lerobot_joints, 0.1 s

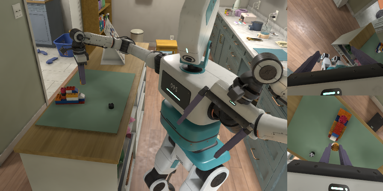R joints 84 79 -64 90 -90 110 13, 405 -511 138, -1 1 -100, -4 -100 -1, 29. L joints 45 110 14 128 -39 95 -105, 250 285 322, 35 -25 -90, 40 -83 39, 128. Torso joints 351. Base. Camera 637 645 770, -40 -74 -53, -89 45 4
{"right_j1.pos": 83.8, "right_j2.pos": 79.4, "right_j3.pos": -64.1, "right_j4.pos": 89.7, "right_j5.pos": -90.5, "right_j6.pos": 110.0, "right_j7.pos": 12.7, "right_grip.pos": 23, "left_j1.pos": 44.6, "left_j2.pos": 110.5, "left_j3.pos": 13.6, "left_j4.pos": 128.2, "left_j5.pos": -39.4, "left_j6.pos": 95.2, "left_j7.pos": -105.1, "left_grip.pos": 100, "t1.pos": 350.7, "forward.pos": 0.0, "left.pos": 0.0, "turn_left.pos": 0.0}

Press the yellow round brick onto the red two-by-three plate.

{"right_j1.pos": 86.5, "right_j2.pos": 72.0, "right_j3.pos": -63.3, "right_j4.pos": 80.9, "right_j5.pos": -94.7, "right_j6.pos": 113.1, "right_j7.pos": 18.8, "right_grip.pos": 15, "left_j1.pos": 44.6, "left_j2.pos": 110.4, "left_j3.pos": 13.6, "left_j4.pos": 128.2, "left_j5.pos": -39.4, "left_j6.pos": 95.3, "left_j7.pos": -105.1, "left_grip.pos": 100, "t1.pos": 350.7, "forward.pos": 0.0, "left.pos": 0.0, "turn_left.pos": 0.0}
